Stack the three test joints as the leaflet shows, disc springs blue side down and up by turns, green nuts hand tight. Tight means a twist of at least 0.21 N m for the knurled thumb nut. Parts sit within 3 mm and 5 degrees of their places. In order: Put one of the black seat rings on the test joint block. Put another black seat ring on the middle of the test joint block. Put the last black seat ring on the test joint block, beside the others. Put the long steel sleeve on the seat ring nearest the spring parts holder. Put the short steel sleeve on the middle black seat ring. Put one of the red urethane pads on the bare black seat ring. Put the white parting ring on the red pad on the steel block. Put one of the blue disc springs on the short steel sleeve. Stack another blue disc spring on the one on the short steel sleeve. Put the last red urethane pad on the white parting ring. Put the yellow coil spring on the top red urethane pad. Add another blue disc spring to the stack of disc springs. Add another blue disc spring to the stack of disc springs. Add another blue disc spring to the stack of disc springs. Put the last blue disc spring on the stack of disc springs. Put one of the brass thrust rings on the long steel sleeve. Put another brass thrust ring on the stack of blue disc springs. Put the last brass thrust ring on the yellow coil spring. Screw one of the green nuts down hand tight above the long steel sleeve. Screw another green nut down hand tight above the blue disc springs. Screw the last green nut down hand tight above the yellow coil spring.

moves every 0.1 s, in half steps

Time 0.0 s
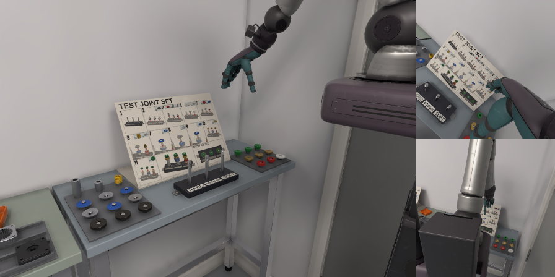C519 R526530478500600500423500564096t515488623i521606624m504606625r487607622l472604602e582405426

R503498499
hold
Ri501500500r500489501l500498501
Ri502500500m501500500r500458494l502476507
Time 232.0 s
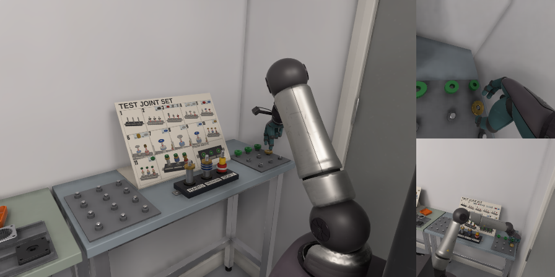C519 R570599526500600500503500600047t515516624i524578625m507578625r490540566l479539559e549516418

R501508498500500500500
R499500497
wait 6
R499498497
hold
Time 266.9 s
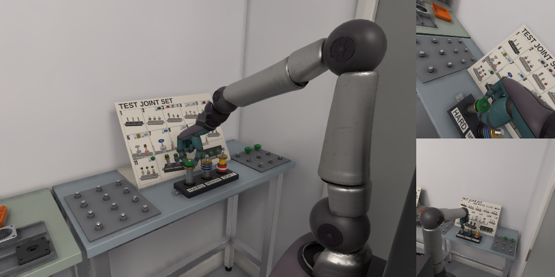C519 R487586448501600502411500545013t515527624i516566625m506543570r491540562l479540556e565498376

R503498499500546500500m500500497r500500497l500500498
R501498498502546501500
R501500498502548501500m500500497r499501497l500501498
R501500498502548501500
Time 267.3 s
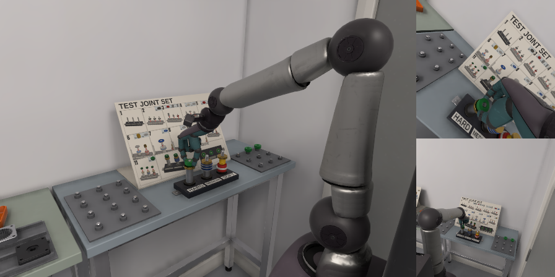C519 R487586448502600502427500568013t515527624i515566625m506544566r490540558l479540553e566498374

R501500498502548501500
R503498499502548501500m500501498r500501499l500501499
R503498499502548501500
R503498499502548501500
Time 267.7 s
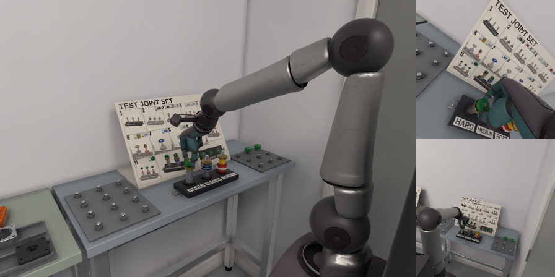C519 R487586448502600502446499584013t516527624i515566625m506544564r490541557l478541552e565498373

R503498499502548501500m500501499r500502499
R502498501502548501500
R502498501501548503500t503535485l500500499
R502498501501548503500
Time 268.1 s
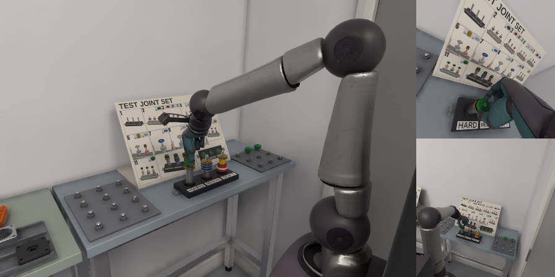C519 R487586448502600502474498597014t516527624i515566625m506545562r490543556l478542551e562499374

R500498500502548501500
R500498500502548501500
R501498498502548501500
R503498499502546501500
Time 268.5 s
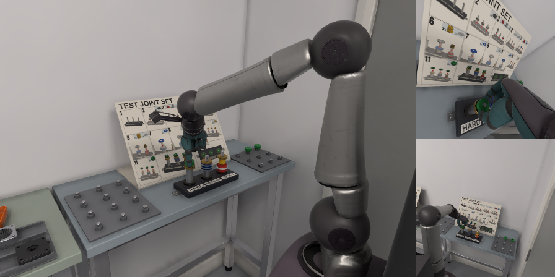C519 R487586448502600502499498600014t514527624i515566625m506545562r490543556l478542551e557499375

R503498499500546500500
R503498499500546500500
R503498499500548500500
R503498499502548501500
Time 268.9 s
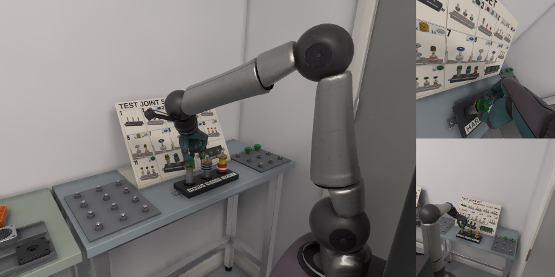C519 R487586448502600502530498595014t514527624i515566626m506545562r490543556l478542551e550501376

R503498499502548501500
R503498499502548501500
R502498501502546501500
R502498501500546500500
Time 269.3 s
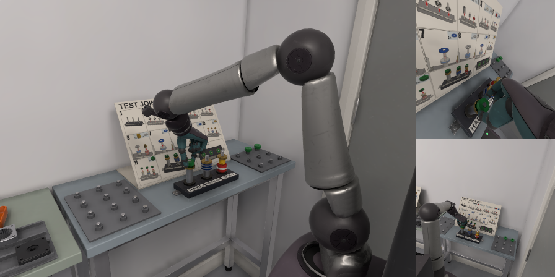C519 R487586448502600502555497583014t514527624i515566626m506545562r490543556l478542551e543503378

R503498499500546500500
R503498499500548500500
R503498499502548501500t507536484
R503498499502548501500
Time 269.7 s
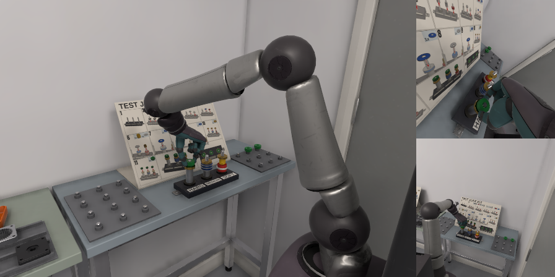C519 R487586448502600502573497568014t513527624i515566626m506545562r490543556l478542551e536506380

R503498499502548501500
R503498499500548500500
R503498499500548500500
R503498499500548500500
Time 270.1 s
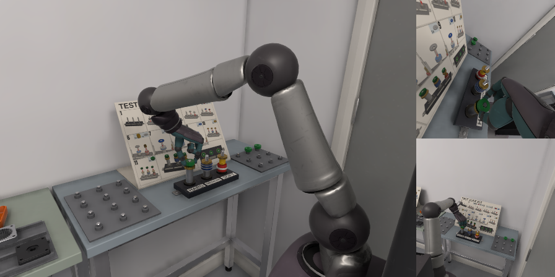C519 R487586448502600502591497542014t511527624i516566626m506545562r490543556l478542551e530509382

R503498499500548500500t510536485
R501498498500540500500
R502498497t513536484i506464482
hold
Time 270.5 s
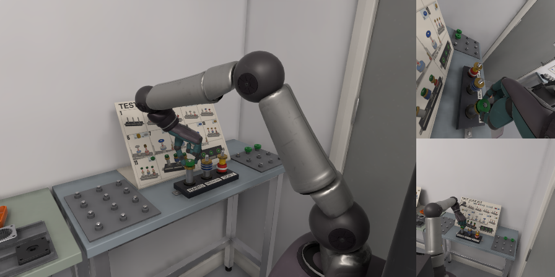C519 R487586449502600502598497520013t509527624i516566626m506545562r490543556l478542551e525513385

hold
hold
R501498498500508500500t514536484
R501498498500516500500
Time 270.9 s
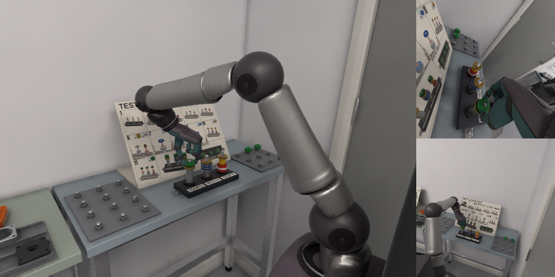C519 R487586448502600502598497518013t510527624i517566626m506545562r490543556l478542551e525513385

R503498499500520500500
R503498499499520502500
R501498498499516502500t515536484
R501498498
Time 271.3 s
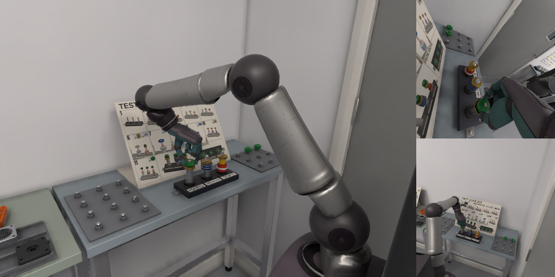C519 R487586448502600502600498508014t510527624i517566626m506545562r490543556l478542551e523514386

hold
hold
R501498506502500501500
hold
hold
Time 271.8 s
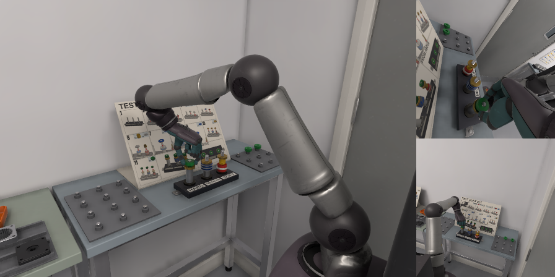C519 R487586448502600501600498506013t513528624i515566625m506545562r490543556l478542551e523514386

Rt514536484i507464483
R502498501500500500500
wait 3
Rt512532487i506468486
Rt506515496i502485496
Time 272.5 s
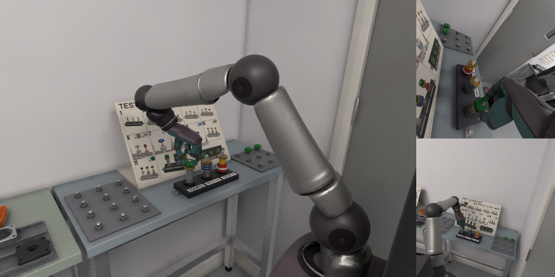C519 R487586447503600501600497507013t514528624i515566625m506545562r490543556l478542551e523514386

R502498508502502501500t500499500i500501500
Rt500497500i500502500
R503498507t501496500i500504500
Rt502492500i500507499m500499504r500499502l500499501
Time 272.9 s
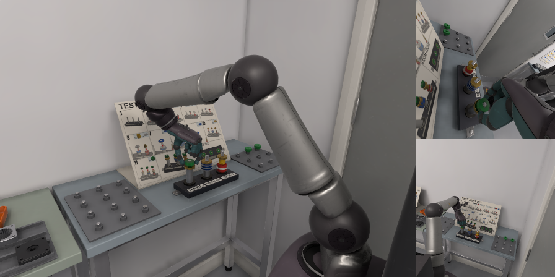C519 R487586448502600502600498506019t514524624i515570626m506545562r490543556l478542551e523514386

Ri500507499m500499506r500498506l501498505
Rt501496501i500504500m500500506r500498504l501499504
Ri501500500m500500506r500497504l500500504
Rt500501500i500499500m500500505r500498504l500499504
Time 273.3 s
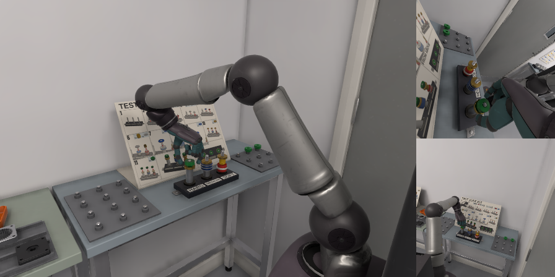C519 R487586448502600502600498506027t515518625i515575625m506544570r490540561l478540556e523514386

Rt500501500i500499500m500499505l501499504
hold
Rr500500502
Rr500501501l500500501
Rr500501501
R503498502r500501501
R503496502
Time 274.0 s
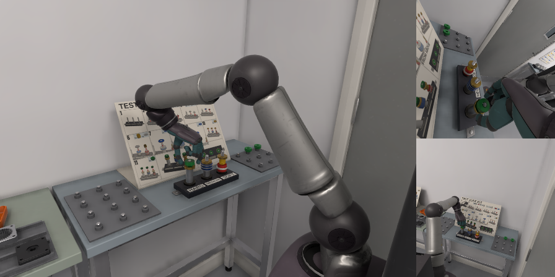C519 R487586448502600502600498506025t515519625i515575625m506543574r490540565l479539560e523514386

R503496502500478500500
R503498502500450500500
R503498499498424499500
R503498499498414499500
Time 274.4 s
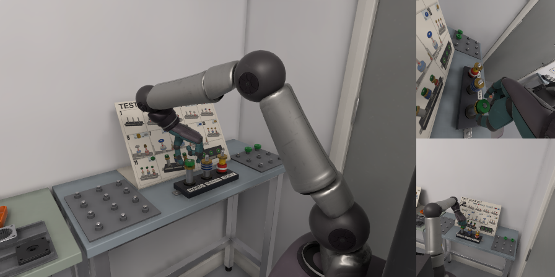C519 R487585449502600502597498522025t515519625i515575625m506543574r490540566l479539560e527511384

R503498499498410499500
R502498501498410499500
R502498501499410497500
R503498499501410498500
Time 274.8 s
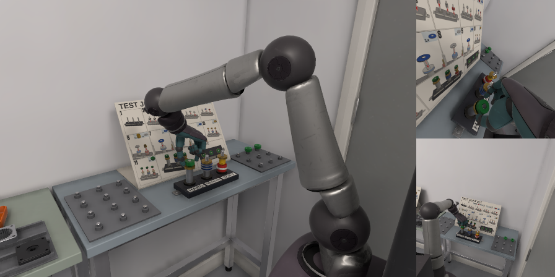C519 R487585449502600501568497573025t515519625i515575625m506543574r490540566l479539560e538505379

R503498499500432500500
R503498499500460500500
hold
hold
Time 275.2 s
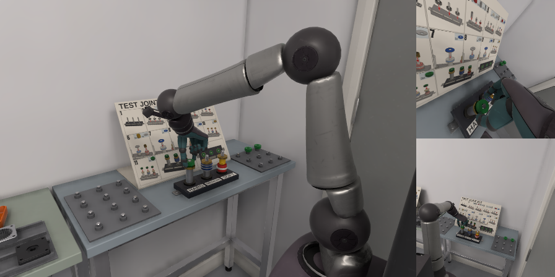C519 R487585449502600502543497590025t515519625i515575625m506543574r490540566l479539560e546502377

hold
Rt500503500i500498500
Rt500505500i500495500
Rt500505500
Rt500505500i500495500
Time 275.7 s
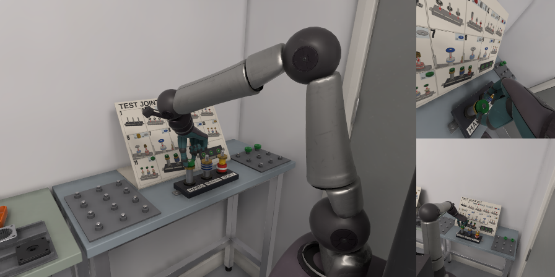C519 R487585449502600502543497590021t515522625i515572625m506543574r490540566l479539560e546502377

Rt500500499i500495500
Rt500499500i500495500
Ri500495500
Ri500495500
Rt500504499i500497499
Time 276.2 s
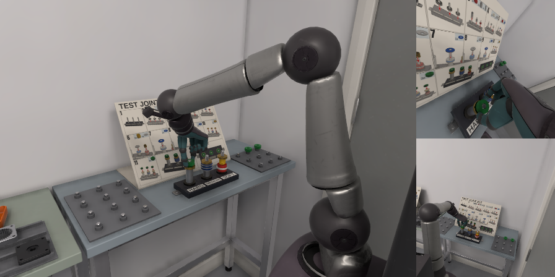C519 R487585449502600502543497590017t515522625i515565626m506543574r490540566l479539560e546502377

Rt502519495i503484494m500500498r500500498l500500498
Rt503532489i505471487m500500497r500500497l501500497
Rt504537485i506466483m500500497
Rt504536486m500500497r500500497l501501497
R502498501502510501500m500500497r500500497
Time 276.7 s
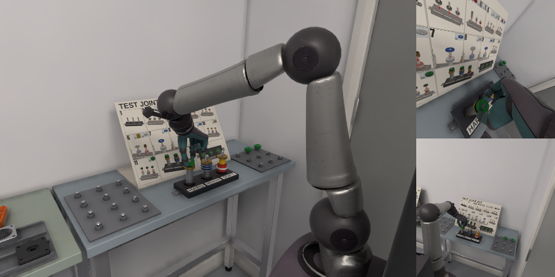C519 R487585449502600502543497590014t515525624i517564625m506544571r490540563l479539556e546502377

R503498499502526501500i505466483m500500497l500500498
R503498499502540501500m500500497r500500497l500500498
R503498499499546502500
R503498499499546502500t507536486m500500497r500501497l500501498
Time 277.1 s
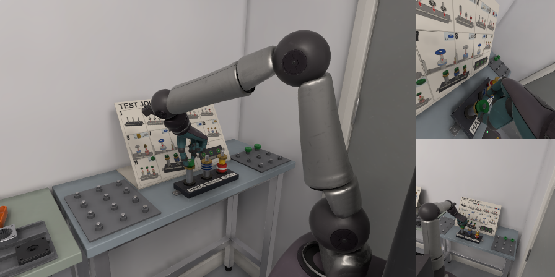C519 R487585449502600503559497581013t511525624i517564625m507544567r491540559l479540554e542504378

R503498499500548500500
R504498498500548500500t512536486m500500497l500501498
R504498498500548500500i505467484m500501498r499501498
R505498496500540500500t516536486m500501498l500501499
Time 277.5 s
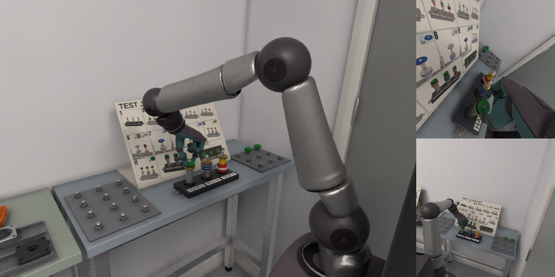C519 R487585449502600502578497562013t506526623i517563625m507544564r490541557l479541552e535507380

R505498496500532500500
R503498499500496500500t519536485r500502499
hold
Rt521537485
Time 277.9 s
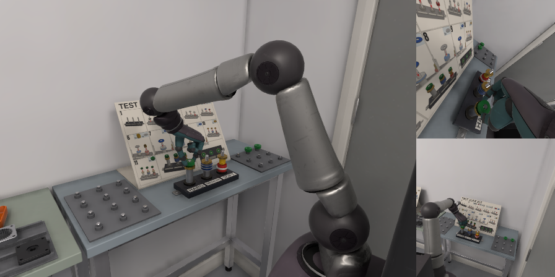C519 R487585449502600503581497558013t506526623i517563625m507545563r490543556l478542551e533507380

hold
hold
Rt516531489i504474488
Rt507512498i501489497
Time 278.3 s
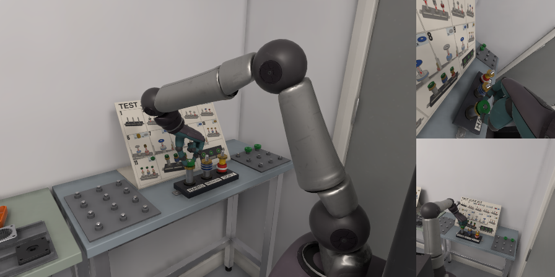C519 R487585449502600503580497560014t507525623i515563625m507545563r490543556l478542551e534507380

Rt500499500i501501500
Rt500497500i501503500
Rt501495500i500505500
Rt505494500i499508500m500499505r500499502l500500502
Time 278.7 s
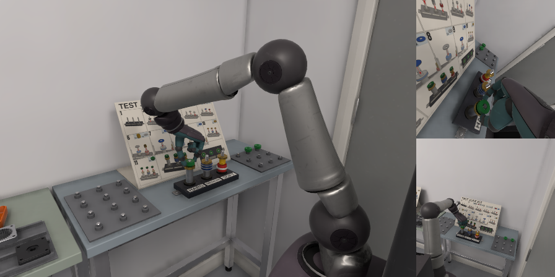C519 R487585449502600502581497559020t507521623i517568625m507545563r490543556l478542551e534507380

Rt507496500i499509500m500499506r500498506l500499504
Rt506500501i499504500m500500507r500498504l501498506
Rt504502501m500500506r500498506l500499504
Rm500500505r500499505l500500503
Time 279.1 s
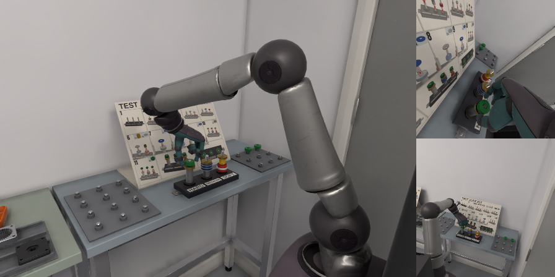C519 R487585449502600502581497559024t514520624i515573625m507544572r490540562l478540557e533507380

Rl500500502
Rt501500500
Rt501500500r500500501
Rm500500501r500500501l501499501
hold
R503492499t500498500i499503500
R503476499
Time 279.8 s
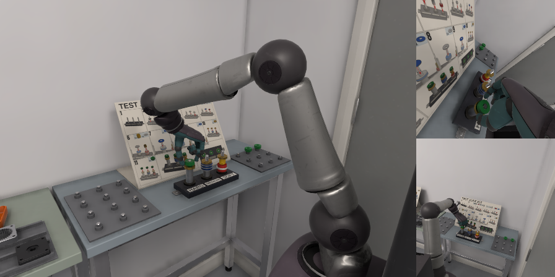C519 R487585449502600502581497559023t515520624i515573625m507544574r490540566l479539559e533507380

R511460509i500502500
R526448530
R546448558500494500500
R565460581499482502500
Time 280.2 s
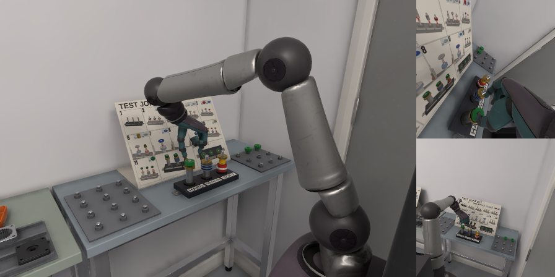C519 R490578453502600502580497559026t515518624i515576625m507544574r490540566l479539559e536506380

R573474594499468502500
R574488592500460500500
R569494586500456500500
R561498576500454500500
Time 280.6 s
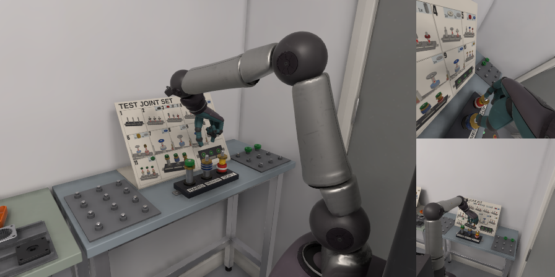C519 R502575469502600502567498574026t515518624i515576625m507544574r490540566l479539559e544503382

R557498571500452500500
R553498566500452500500
R552498564500452500500
R550498560500454500500
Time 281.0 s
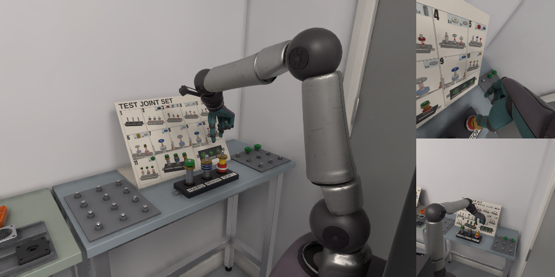C519 R511575480501600501544498590026t515518624i515576625m507544574r490540566l479539559e550502383

R550498560502454501500
R548498559502454501500
R548500559500454500500
R546498558500454500500
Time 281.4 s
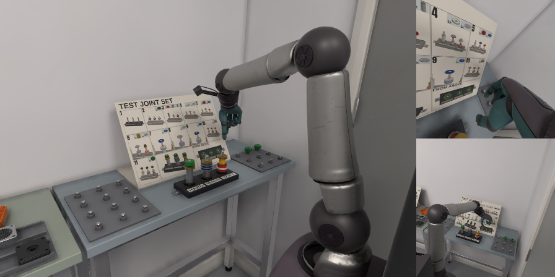C519 R519575491501600501518499598026t515518624i515576625m507544574r490540566l479539559e555501385

R546498558499454502500
R548498559501454503500
R550498560499454502500
R549498562500454500500
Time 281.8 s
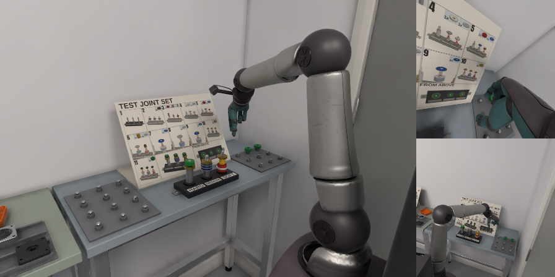C519 R527575501500600500491500600026t515518624i515576625m507544574r490540566l479539559e558502391

R550498563500452500500
R552502564500452500500
R554506568502452501500
R556514569502454501500
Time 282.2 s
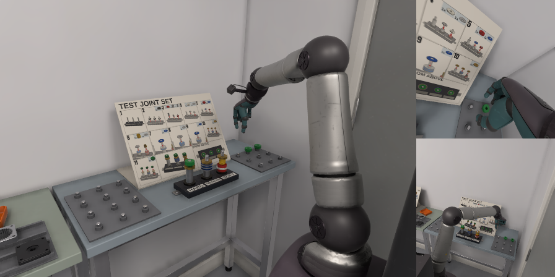C519 R535575512501600500464501593026t515518624i515576625m507544574r490540566l479539559e563505402

R557530571499454502500
R557554571499454502500
R550576563499462502500
R538590545502476501500
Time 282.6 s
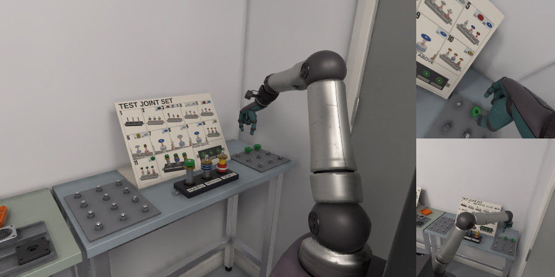C519 R544583524500600499441501581026t515518624i515576625m507544574r490540566l479539559e571512418

R523588524
R511572509
R504548500
R501524498500500500500
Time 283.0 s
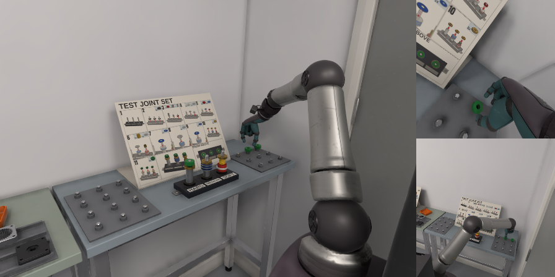C519 R547596528500600500437500578026t515518624i515576625m507544574r490540566l479539559e574517424

hold
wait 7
R499498497
R498498496
hold
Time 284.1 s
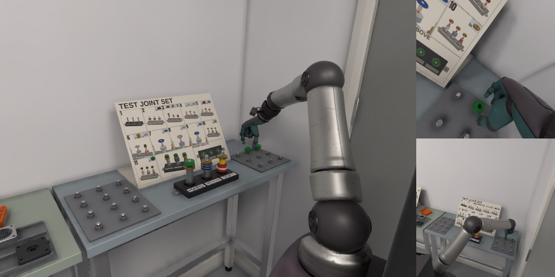C519 R547598527500600499437501578026t515518624i515576625m507544574r490540566l479539559e574517425

hold
hold
R501510498
R501520498
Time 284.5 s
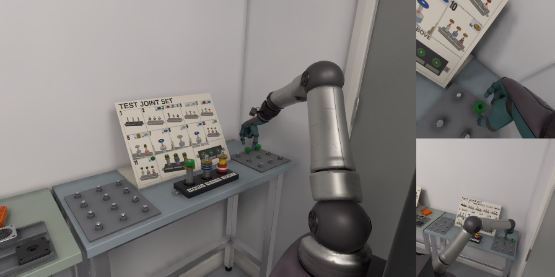C519 R547598527500600499437501578026t515518624i515576625m507544574r490540566l479539559e574517425

R501530498
R501528498
R499518497
R501508498
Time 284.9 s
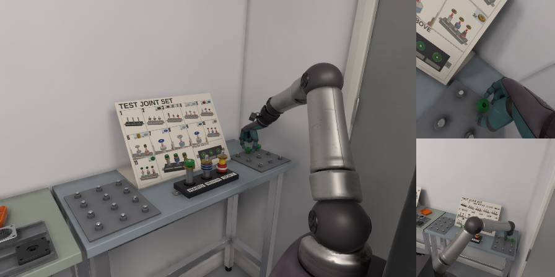C519 R547603527500600499437501578026t515518624i515576625m507544574r490540566l479539559e574519426

hold
hold
hold
R499498497t501506500i500495500
Ri500489500
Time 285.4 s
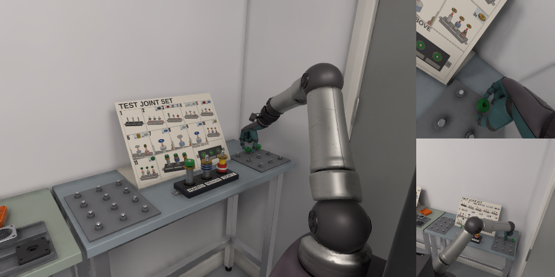C519 R547603527500600499437501578025t515519624i515575625m507544574r490540566l479539559e574519426

hold
Rt500505500i500496500
Ri500502500
Rt500501500i500498500
Rt500504499i501492499m500500499r500500499l500500499
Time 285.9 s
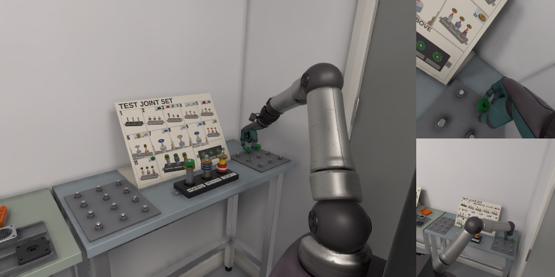C519 R547603527500600499437501578016t515525625i515568626m507544574r490540566l479539559e574519426

Rt500508498i501487497m500500497r500500497l500500497
R501496498t501510497i502488496
R501490498t501512497i502487496m500500497r500500497l501500497
R502478497i502488497m500500497r500500497l501501498
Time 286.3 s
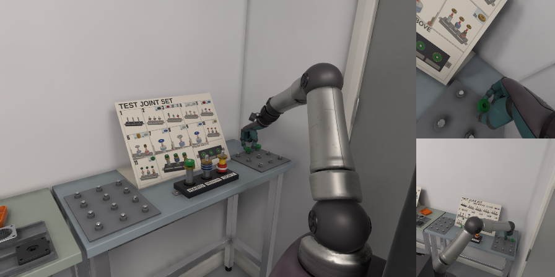C519 R547603527500600499437501578015t515526624i516566625m507544571r490540562l479539556e574519426

R502456497m500500497l501501498
R500436496m500500497r500500497l500500498
R493410489500496500500
R484394476500494500500m500500497r500501497l500500498
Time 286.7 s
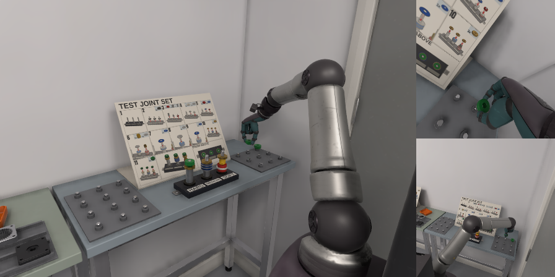C519 R547592526500600499436501577015t515526624i516566625m507544567r490540559l479540554e573516424

R469388452500488500500
R455398429500484500500m500500497l500501498
R440424408500480500500m500500497r499501498
R431450395500478500500
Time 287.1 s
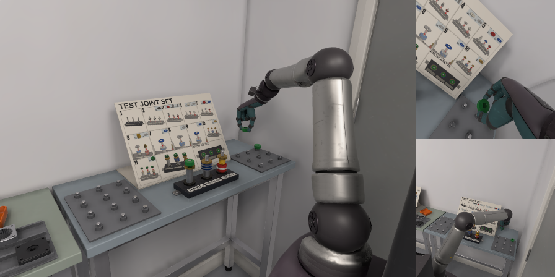C519 R539576515500600500430500571015t515526624i516566625m507544564r490541557l479541551e572509413

R425474386500474500500
R423488383500472500500m500501499r500502499l500501499
R424496381500472500500
R423498383500474500500
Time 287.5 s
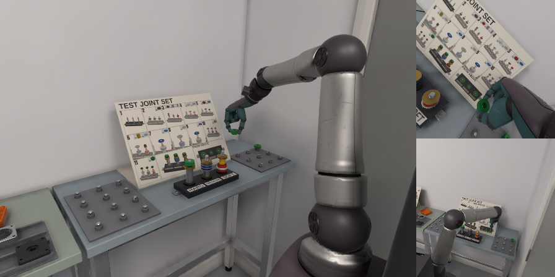C519 R527574498500600500420500561015t515526624i516566625m507545562r490543556l478541551e571503400

R423498383497476501500
R423498383498476499500
R424500381498478499500
R425504384500482500500
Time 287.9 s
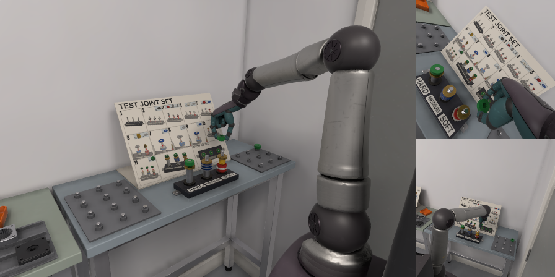C519 R512574476501600500412501547015t515526624i516566625m507545562r490543556l478542550e570500388

R431510392499488502500
R440514408
R457520433
R475524458500498500500
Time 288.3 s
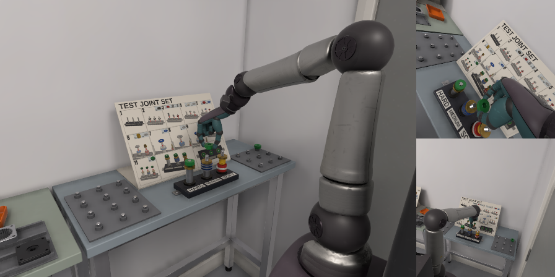C519 R502577461500600500410500544015t515526624i516566625m507545562r490543556l478542550e570499379

R490520482
R497510493
hold
Rt502512498i501488497
